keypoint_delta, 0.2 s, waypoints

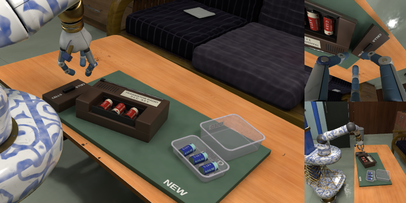R -159 572 1071, 11 97 23, -82 -4 57, 37, tips 0 -27 147, 23 14 146, -23 14 147. Base. Camera 1164, 5 53 85, 100 -10 0

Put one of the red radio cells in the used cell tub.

R546497458494497526498493514t500499499i500500500m500500500 B501500500
